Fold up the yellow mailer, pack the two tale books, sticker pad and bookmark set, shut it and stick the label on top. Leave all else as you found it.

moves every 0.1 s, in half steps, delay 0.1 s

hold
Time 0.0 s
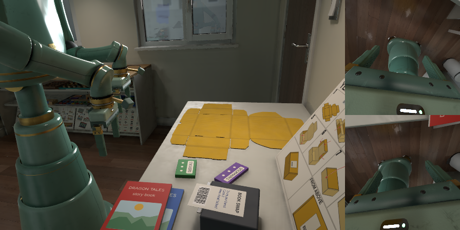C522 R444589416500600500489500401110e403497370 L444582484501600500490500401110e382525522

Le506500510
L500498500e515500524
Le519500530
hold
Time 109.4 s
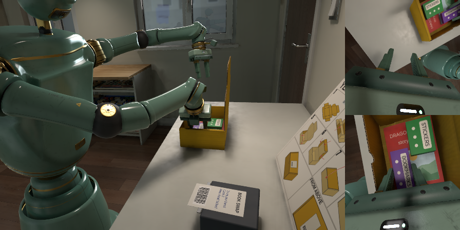C522 R518602464513585552597500474049e453558393 L534568535511595471419491442045e457521570

hold
hold
R500494500
R500464500
R494430500
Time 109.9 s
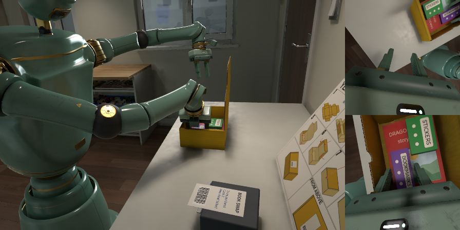C522 R518603464513585551597500474057e452558393 L534568536511595471419491442045e457521570

R482420502
R470424507
R460428511
R454436513
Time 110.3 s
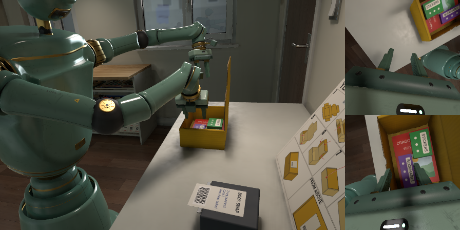C522 R515588465514585551597500474057e454553389 L534568536511595471419491442045e457521570

R470460507
R488486502
hold
hold
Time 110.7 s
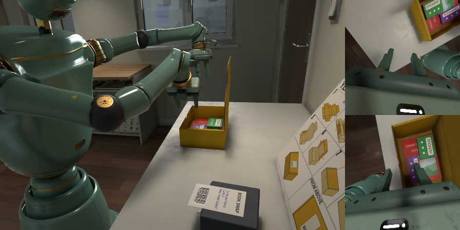C522 R509579467514585551597500474057e455550386 L534568536511595471419491442045e457521570

hold
B501506500
B503517500
B505528500
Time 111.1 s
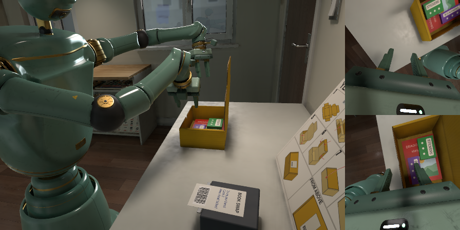C522 R509578468513584552597500474057e456550387 L534568537511595471419492442045e458521571

B507538501
B509546501
B510552500
B510555500
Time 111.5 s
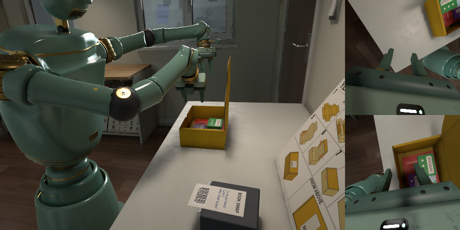C522 R518579485513585552597500475057e463550402 L542568554511595471419491442045e465521586

B510556500
B510554501
B509548501
B507540500
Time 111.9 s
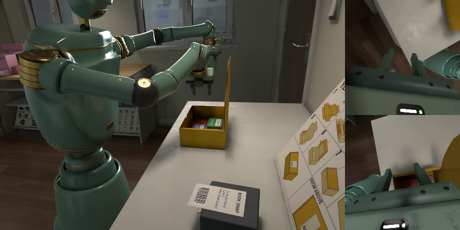C522 R529579510513585551597501475057e476550429 L554568579511595471419491442045e477521613

R498498496500500498500 B505531500
B504520500
B502509500
hold
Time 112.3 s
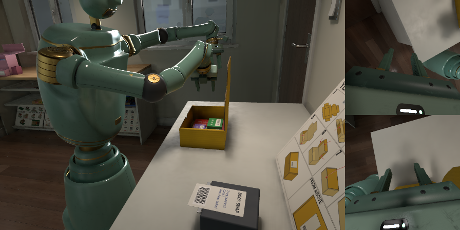C522 R533579519514585551597500475057e479550437 L558568588511595470419491442045e481521621

hold
hold
hold
hold
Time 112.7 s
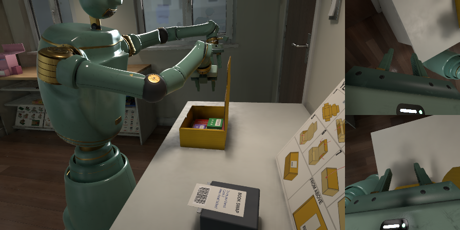C522 R533579519514585551597500475057e480550437 L558568588511595471419491442045e481521622

hold
R493488456504500500500 L493490462492514496500
R490478412506500498497 L490484424484526494500
R488474394508500498500 L488480406480530494500
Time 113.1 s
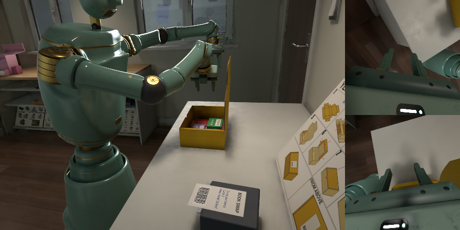C522 R533577512514584553597500474057e479551433 L557567582510593466415490448045e481521621

R486476398508500500500 L486480408480532492500
R486476400508500500500 L486480414480532492500
R488476398508498500500 L486480414480530494500
R488476396508498500500 L488480410480530494500e524498479
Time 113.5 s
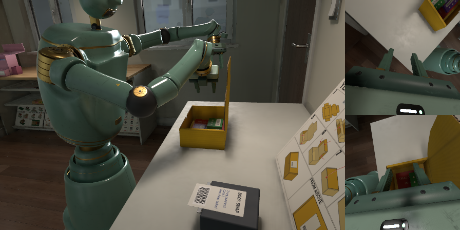C522 R530572489516580558597500474054e473553413 L555563562504587451405489472045e485521619

R488476398508500500496 L488480412478530493500e525496477
R486474398508500500500 L486478414478530493500
R486472398508500498500 L484478414480532492500
R488474398508500498500 L486480414480532494500
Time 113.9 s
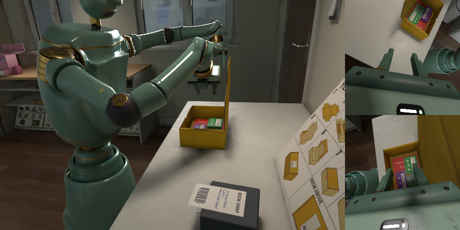C522 R527566467517576563597500474050e464553397 L552559542495578438400491497045e491521614

R488476398508498500500 L488480414480530494500
R488476398508498500500 L494484418480528492500e539522455
R488474396506500500496 L506488424484524494500e539532447
R488474398506500500500 L539498435490514496500e548536427
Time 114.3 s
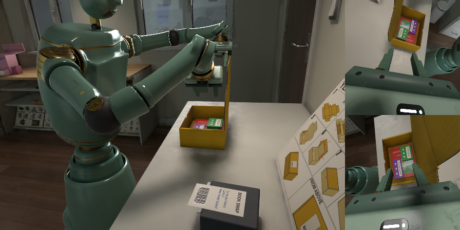C522 R525561444517572567597501474049e454551385 L550556523483569430402497521045e499524605

R488476400508500498500 L563508449494506498500e548536413
R498480406508500498500 L545510471e529522441
R512484420506500500500 L516504492
R543494451504500500500 L502500502
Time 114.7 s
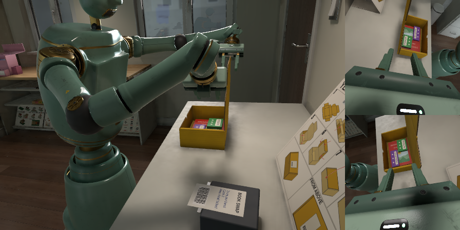C522 R524556421518567572597501474046e447546378 L559557513479567428403498526045e508530589

R571506476
R554510495
R518504502
hold
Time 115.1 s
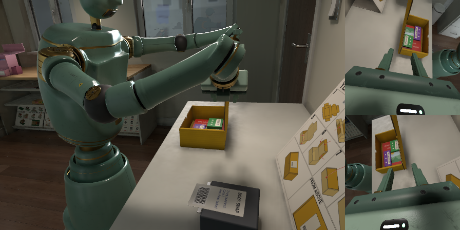C522 R534558417518567572597502474046e456544384 L560557513480567428403498526045e508530589

hold
hold
hold
R500498502 L498498502
